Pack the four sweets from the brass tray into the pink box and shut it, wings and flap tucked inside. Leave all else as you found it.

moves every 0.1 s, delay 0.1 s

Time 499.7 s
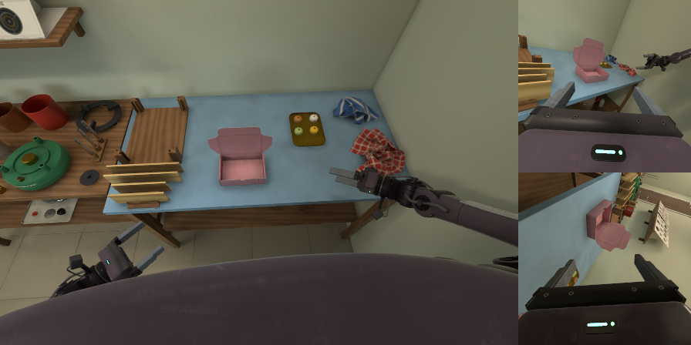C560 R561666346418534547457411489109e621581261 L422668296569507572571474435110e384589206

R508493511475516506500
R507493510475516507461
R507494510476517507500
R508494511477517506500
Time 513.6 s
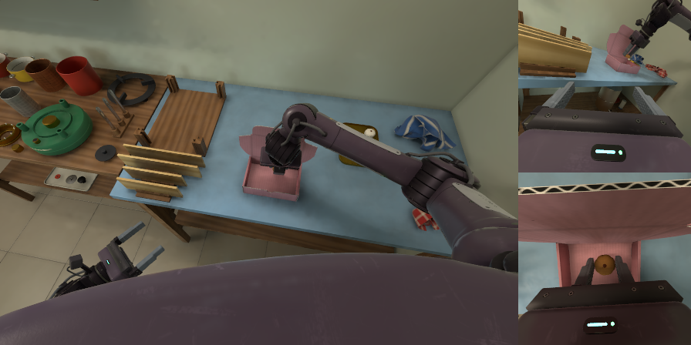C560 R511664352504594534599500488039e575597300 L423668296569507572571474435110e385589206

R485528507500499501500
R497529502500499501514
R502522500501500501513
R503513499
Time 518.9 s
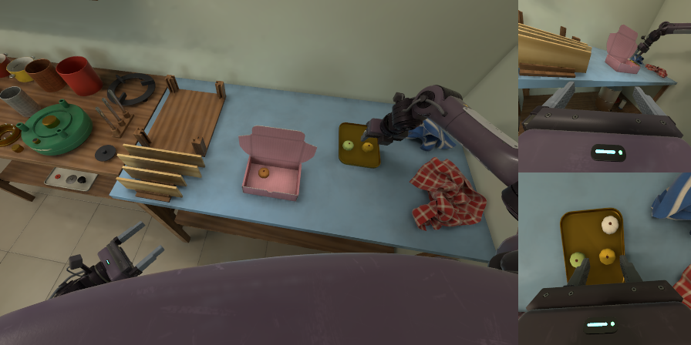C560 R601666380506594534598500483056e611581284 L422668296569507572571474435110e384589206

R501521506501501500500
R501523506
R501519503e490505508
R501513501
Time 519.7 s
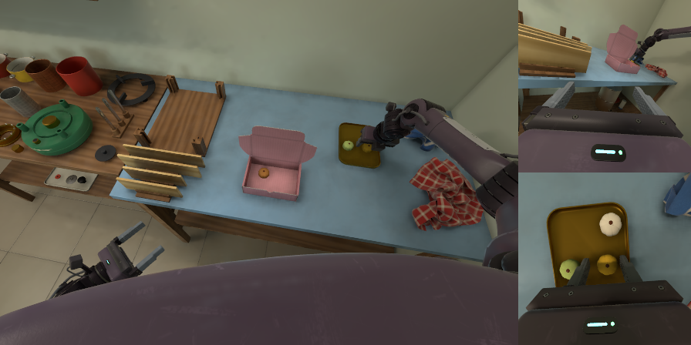C560 R601678382506594535598500482056e605585288 L422668296569507572571474435110e385589206

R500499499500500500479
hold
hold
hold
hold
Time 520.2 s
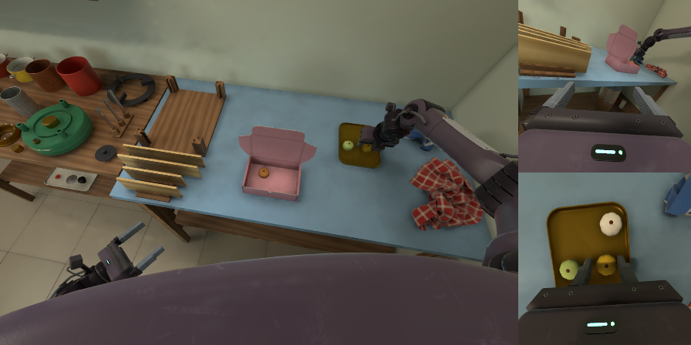C560 R601679382506594535598500482040e605585288 L422668296569507572571474435110e385589206

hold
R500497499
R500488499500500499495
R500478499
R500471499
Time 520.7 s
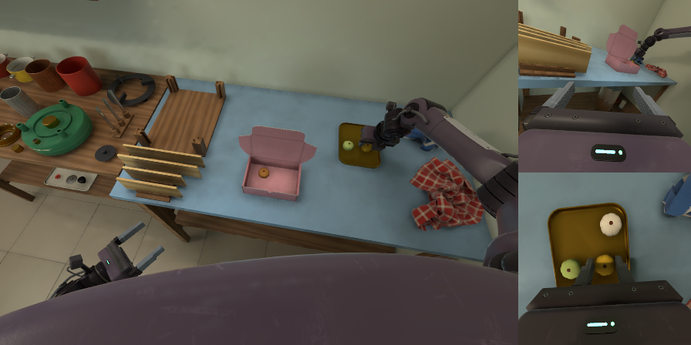C560 R601677382507594535598500482039e606584288 L422668296569507572571474435110e384589206

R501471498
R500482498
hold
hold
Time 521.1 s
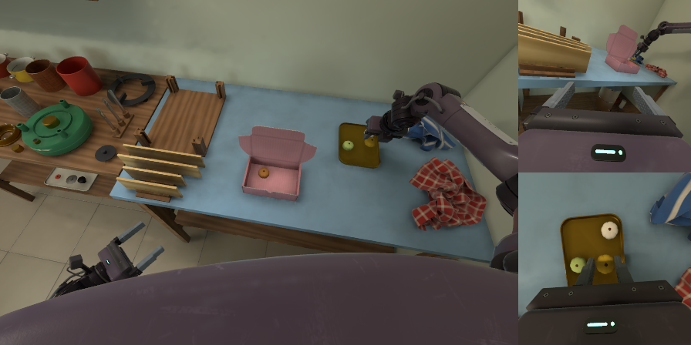C560 R601666382507594535598500482034e609581287 L422668296569507572571474435110e385589206

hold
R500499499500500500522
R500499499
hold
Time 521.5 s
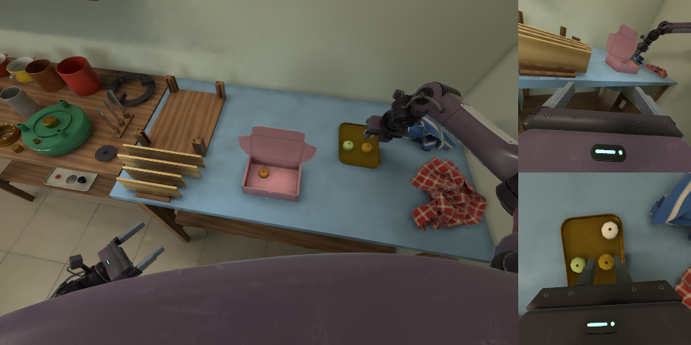C560 R601666382507594535598500482034e609581287 L422668296569507572571474435110e385589206

hold
hold
hold
R500501498
R500511496
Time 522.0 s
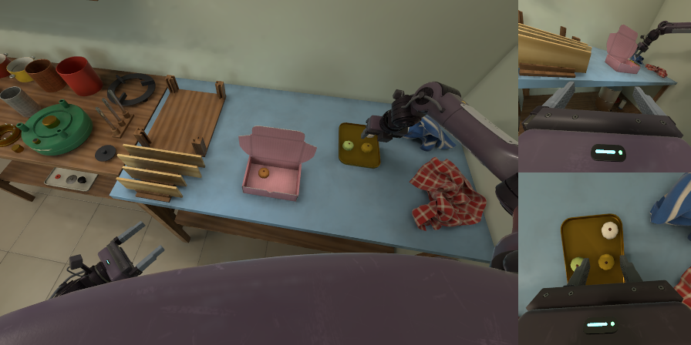C560 R601666382507594535598500482056e609581287 L422668296569507572571474435110e385589206

R500521495500499501500
R500523497
R501520499
R501515500
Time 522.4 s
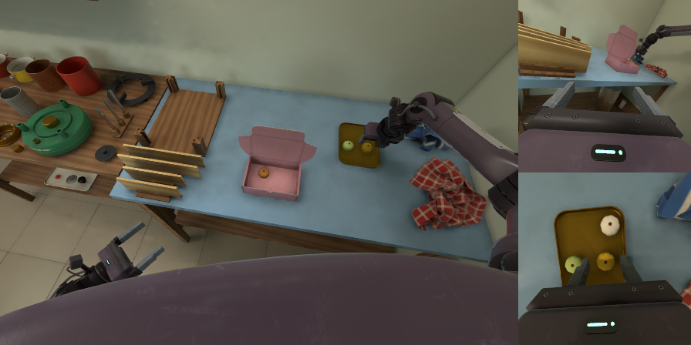C560 R601674381506594534598500483056e607584287 L422668296569507572571474435110e384589206

R500509500
R500503499
hold
R500499499
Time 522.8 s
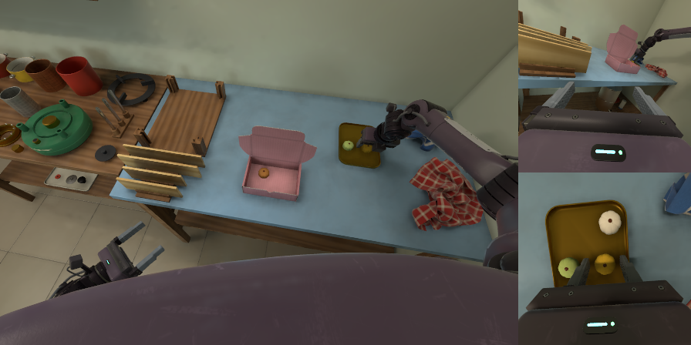C560 R602679381506594535598500483056e605585287 L422668296569507572571474435110e385589206

R500499499500500500479
hold
hold
hold
hold
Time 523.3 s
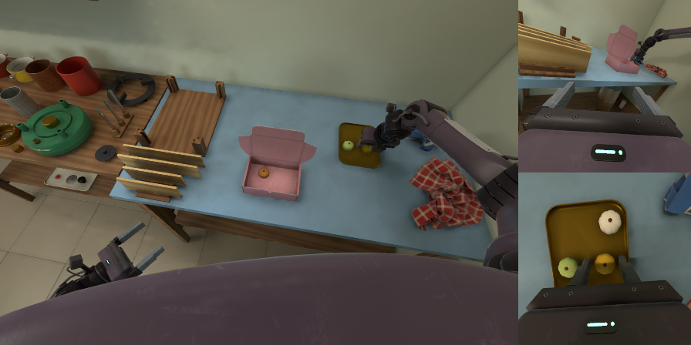C560 R602679381506594534598500483045e605585288 L422668296569507572571474435110e385589206

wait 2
R500499499500500500495
R500497499
R500488499
R500478499
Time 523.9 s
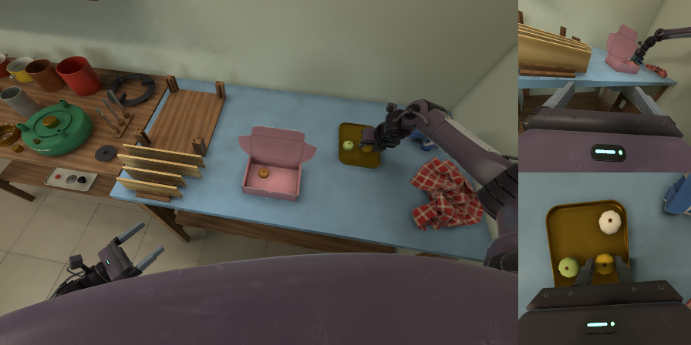C560 R602677381506594534598500483039e606585287 L422668296569507572571474435110e385589206

R500471499
R500471499
R500482499
hold
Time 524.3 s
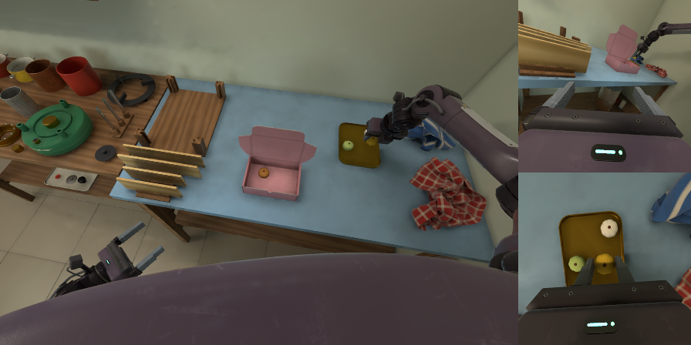C560 R602666382506594535598500483039e609582286 L422668296569507572571474435110e384589206

hold
R496499493
R491498485e508496492
R483496473
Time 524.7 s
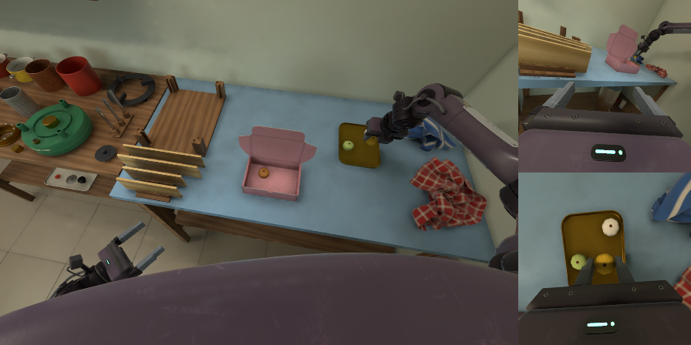C560 R600666378506594534598500483039e611580283 L422668296569507572571474435110e384589206

R476494465500499500500
R470494461
R466494462500499500500
R464493464
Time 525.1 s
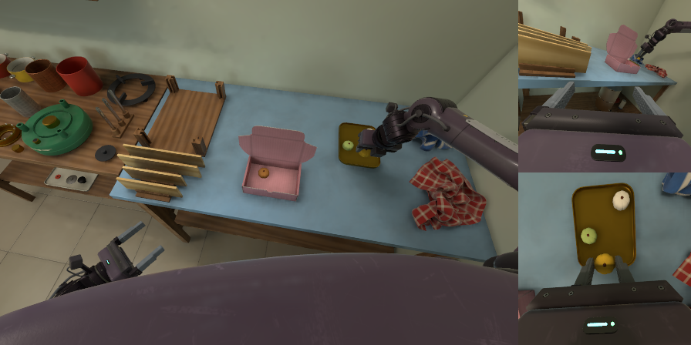C560 R587663363506594535599500484039e618577275 L422668296569507572571474435110e384589206

R462492467500499500500
R459492471
R456493474
R454492479500499500500e489512512
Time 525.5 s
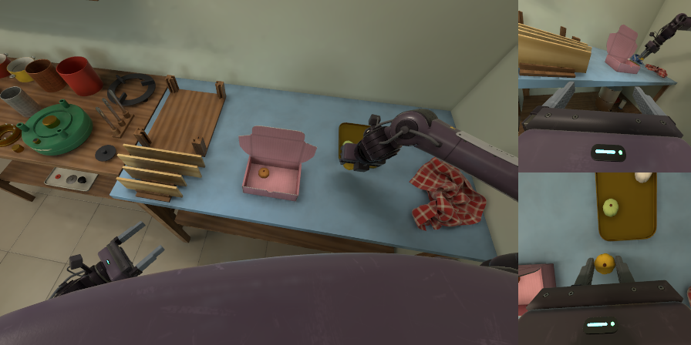C560 R571660351506593535599500485039e619578273 L422668296569507572571474435110e385589206

R452493484e483516518
R451494491500499500500
R450496496
R450499501499499500500
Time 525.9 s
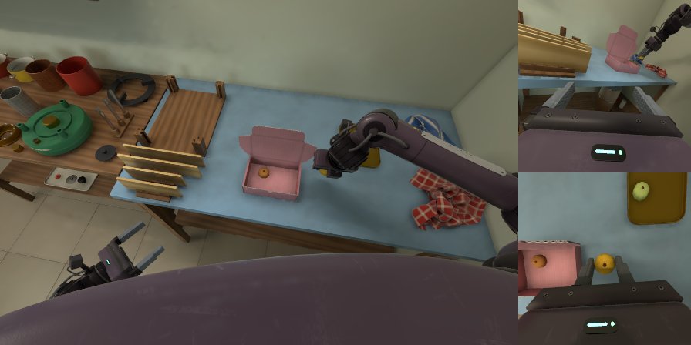C560 R547658346505593535599500486039e608588283 L422668296569507572571474435110e385589206

R450503505
R453509510500499500500
R457516512501498500500
R468524511
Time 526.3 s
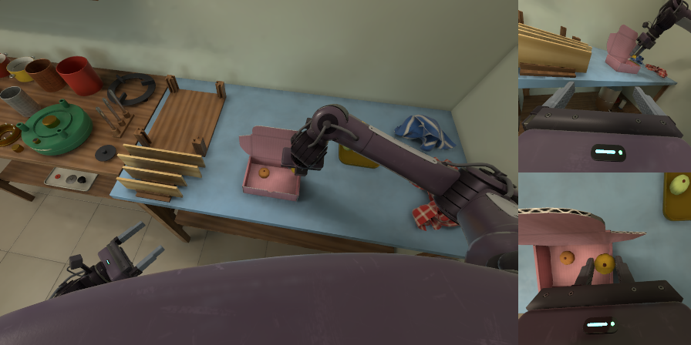C560 R528661349505594535599500488039e594594291 L423668296569507572571474435110e385589206

R480530509e484506505
R491532504500499501500
R499529501500499501514
R502521499501500501513
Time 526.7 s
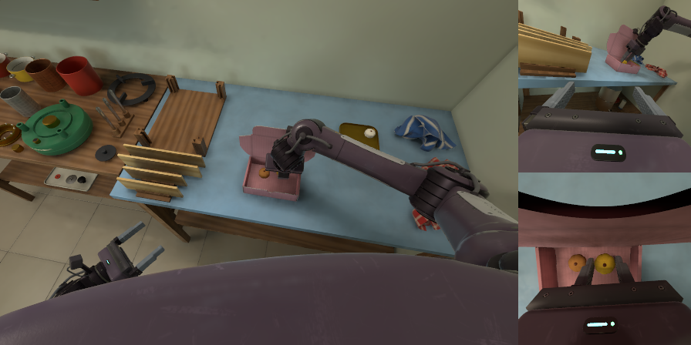C560 R520676352504594535599499489039e585599294 L423668296569507572571474435110e385589206

R503512499501500501500
R502505499
hold
hold
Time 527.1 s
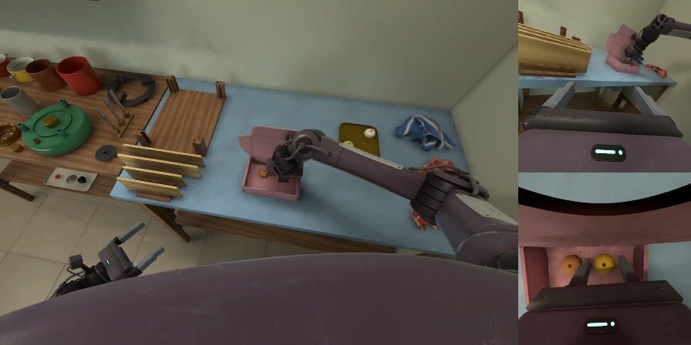C560 R520679352504594535599500489052e586599293 L423668296569507572571474435110e385589206

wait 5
R502499499
hold
hold
hold
R501491499
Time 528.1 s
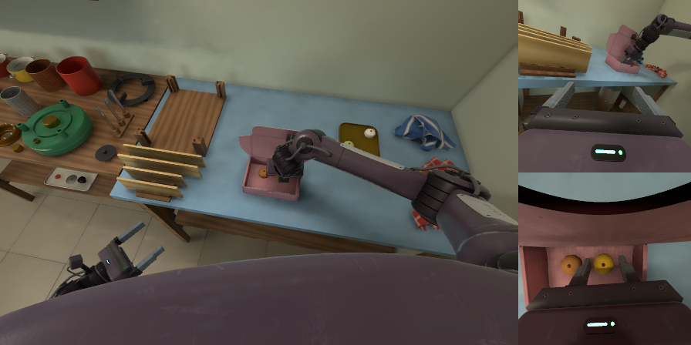C560 R520679352504594535599500489052e586599293 L422668296569507572571474435110e385589206

R502480499
R505468497e503495503
R511461494500500500504e506493503
R524466490e516491497
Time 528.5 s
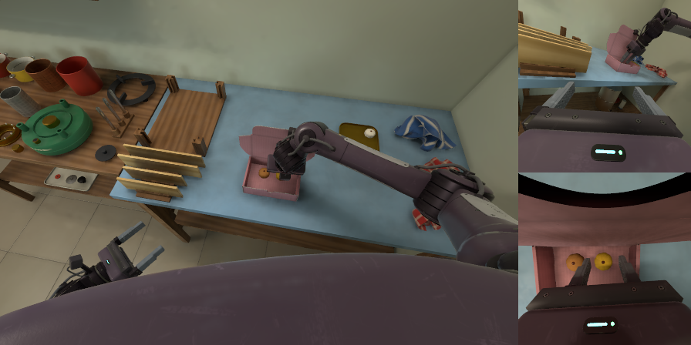C560 R521668351503593535599501489052e589597293 L423668296569507572571474435110e385589206

R536475487500501499500e527489490
R546486487500505499500
R551495489499509500500
R553501495499513500500
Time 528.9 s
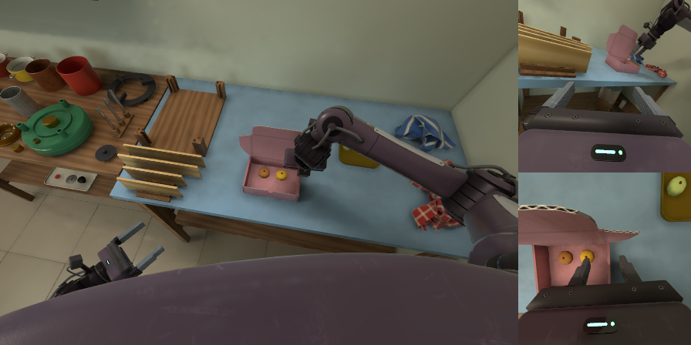C560 R538659346506593535599500484056e602592286 L422668296569507572571474435110e385589206

R552504502500516500500
R551506510500517500500
R548507518500517500500
R544507526500517500500
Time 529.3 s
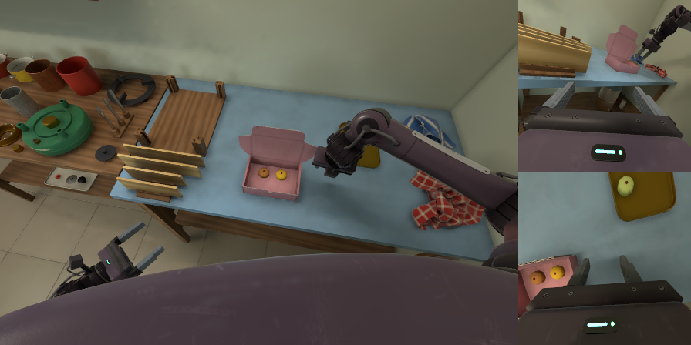C560 R560661349514594532592500461056e610587281 L422668296569507572571474435110e385589206

R539507532500516500500
R534506538500516500500e488500517
R528505540500516500500
R523504542500515500500
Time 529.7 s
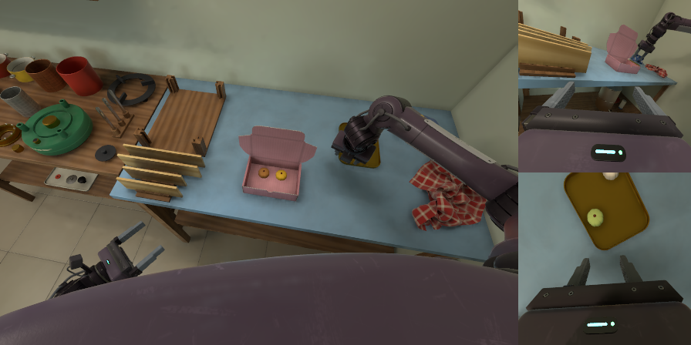C560 R577665364521594527579500439056e605587287 L422668296569507572571474435110e385589206

R519503540500514500500
R513501530501512500500
R507500518501508499500
R503500508
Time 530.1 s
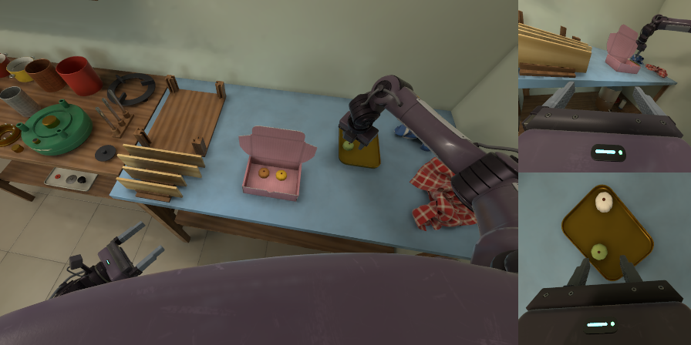C560 R584666379526594522565500424056e596587296 L422668295569507572571474435110e385589205

R501499501
hold
hold
R502511501500505500500
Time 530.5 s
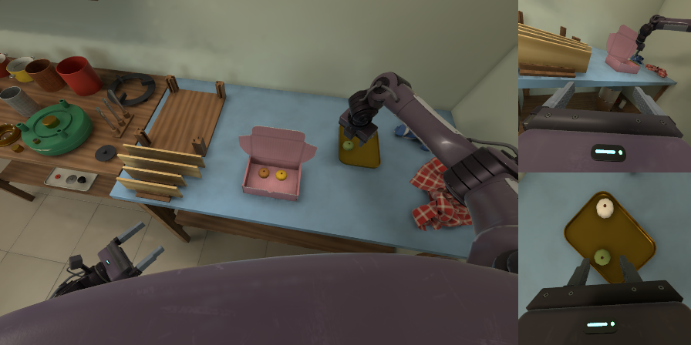C560 R585666381527594522564500423056e595587296 L422668296569507572571474435110e385589206

R503522503500508501500
R502524503500506501500
R502519501501503500500
R502513500
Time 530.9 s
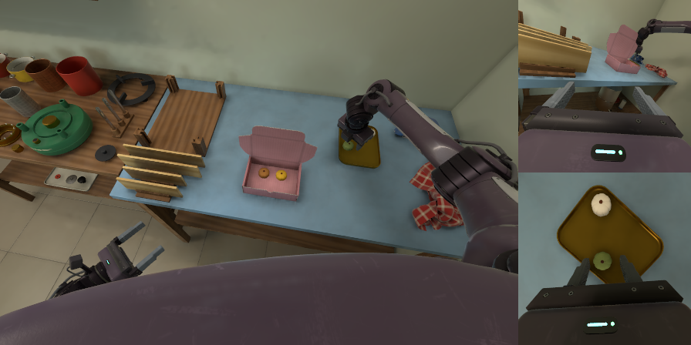C560 R586675382528594519557500418056e590590298 L422668296569507572571474435110e385589205

R502509499
hold
hold
R500499499
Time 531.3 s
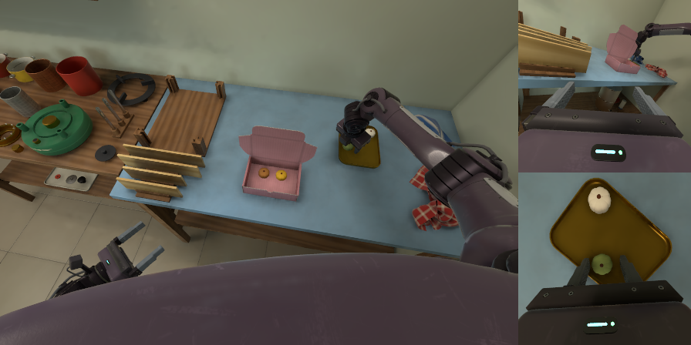C560 R586679382528594520557500418056e590590298 L422668296569507572571474435110e385589206

R500500499500500500479
hold
hold
hold
hold
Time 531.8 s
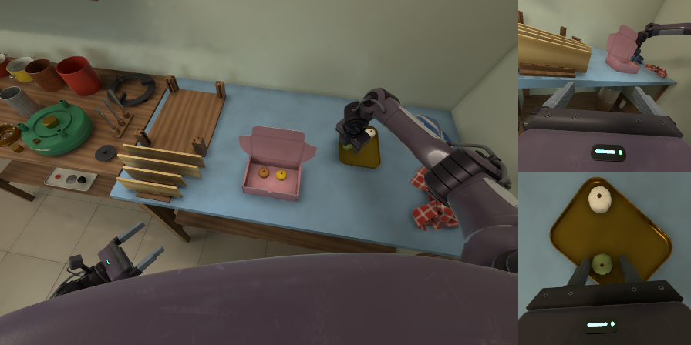C560 R586679382528594520557500418056e589590298 L422668296569507572571474435110e385589206

hold
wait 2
R501499499500500500495
hold
R500493499
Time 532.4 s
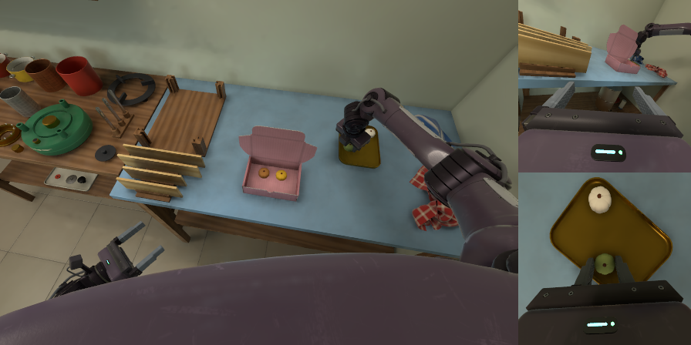C560 R586679382528594520557500418039e589590298 L422668296569507572571474435110e385589206

R500482499
R500474498
R500471498e506490503
R501476499
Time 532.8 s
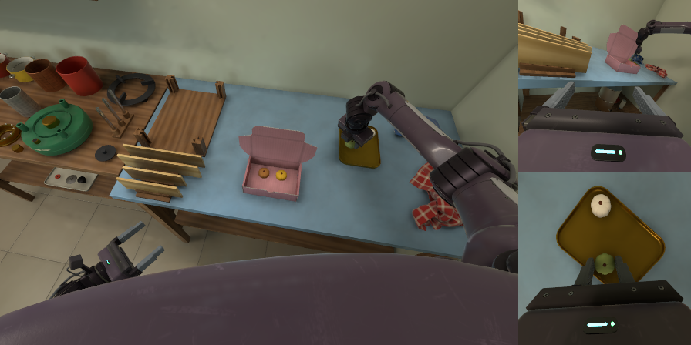C560 R586672382528594520557500418039e592589297 L422668295569507572571474435110e385589206

hold
R500498499
hold
hold
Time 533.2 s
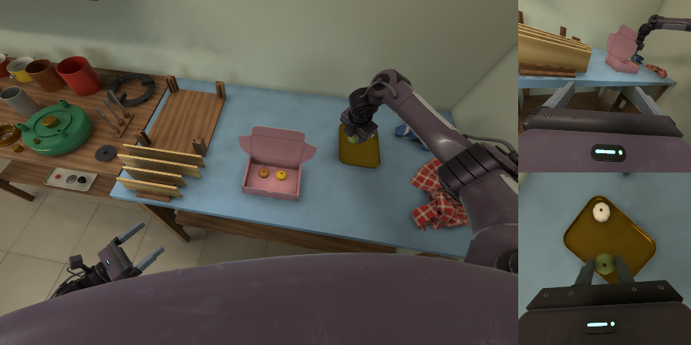C560 R586666382528594520557500418039e593587298 L422668296569507572571474435110e385589206

R497497492500498500500
R493496484500496500500
R488494472500492500500
R482492462500489500500
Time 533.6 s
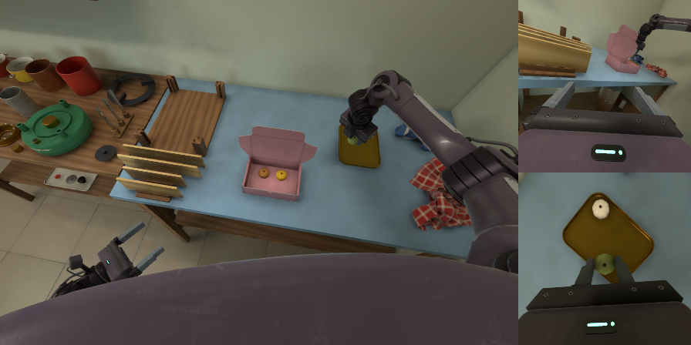C560 R585665379528594521560500420039e595587296 L422668295569507572571474435110e385589205

R477490457500488500500
R473490456499487500500
R468490459499486500500
R464491464500487500500e505500494
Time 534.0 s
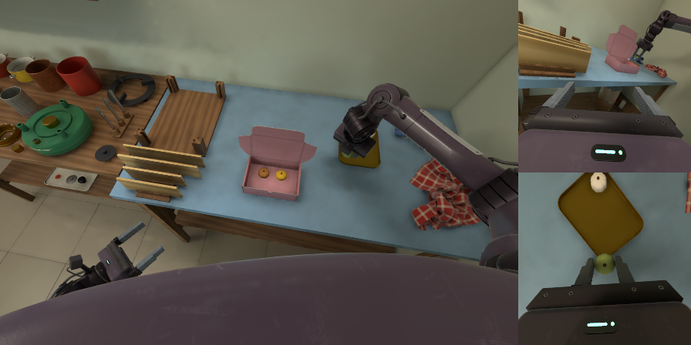C560 R574661362524594526574500432039e605589286 L422668296569507572571474435110e385589206

R459492469500487500500e501495504
R455494472499486501500e495493512
R452496478499486501500e489493519
R449499483499487500500e482494526
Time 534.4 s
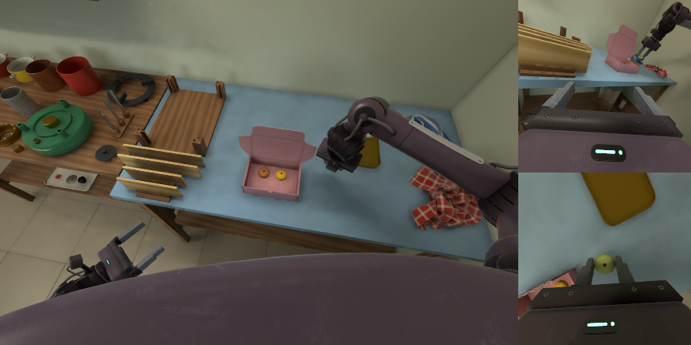C560 R557658348518594530586500449039e606587286 L422668296569507572571474435110e385589206

R449501488500487500500e475495528
R448503492500487500500e471500526
R448505496500488500500e466507521
R449507499500488500500e464510517
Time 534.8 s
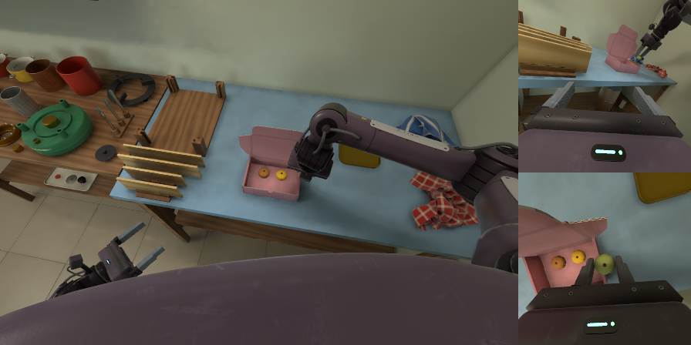C560 R531659342511594533595500470039e592586300 L422668296569507572571474435110e385589206

R450511501500487500500e465511513
R452515503500487501500e467509510
R460519504500487501500
R470522504501487501500
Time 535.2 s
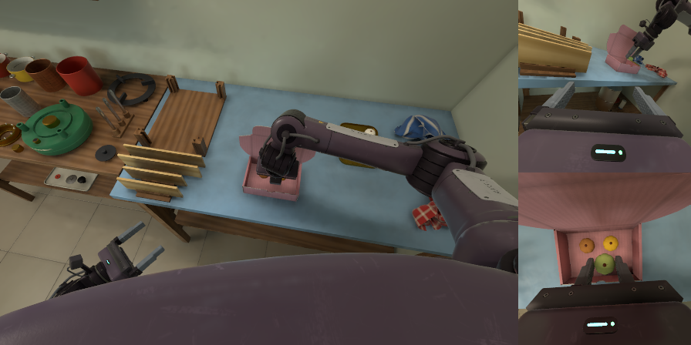C560 R511664343505594534599499486039e580590304 L423668296569507572571474435110e385589206

R484526502501491501500
R496527500500497501514
R502521499500499501513
R503512499
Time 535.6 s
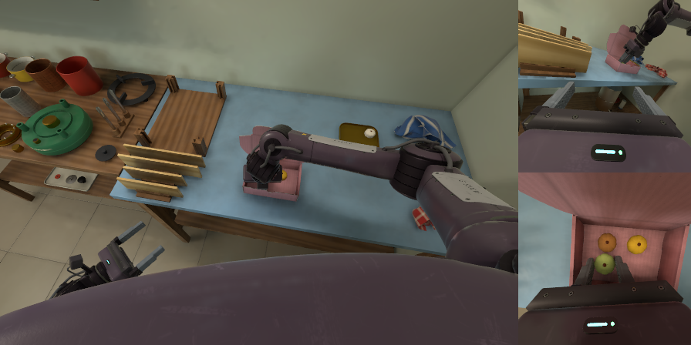C560 R502677344501594534600500499039e575593303 L423668296569507572571474435110e385589206

R502504499
R501501499
hold
hold
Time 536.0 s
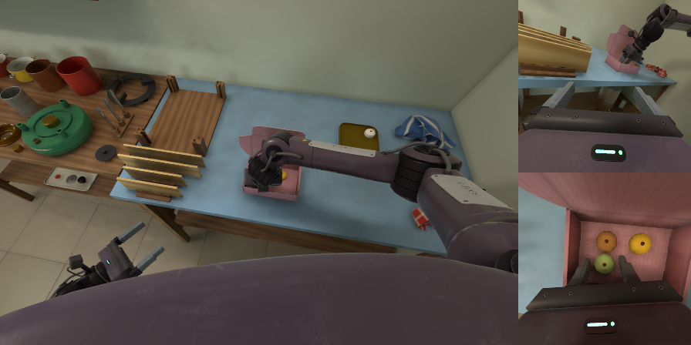C560 R503679344500594535600500500052e575594303 L423668296569507572571474435110e385589206

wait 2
R501490499
R503479499500501500500e501494504
R509472498501502500500e506492504
R518470497501503500500e513492501
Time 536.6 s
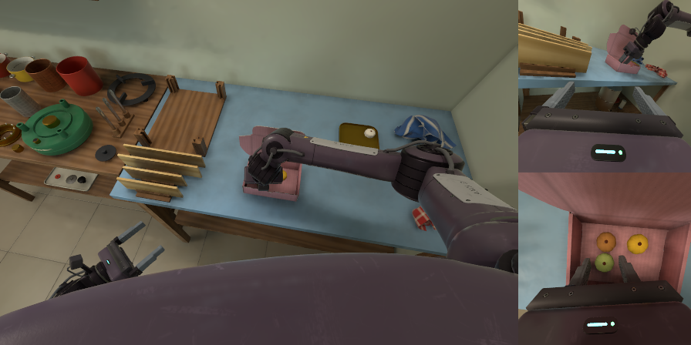C560 R503674344500594535600500499052e576592303 L423668296569507572571474435110e385589206

R534476496501504500500e525491495
R546482496501504500500
R553488497500503500500
R555493499500503499500
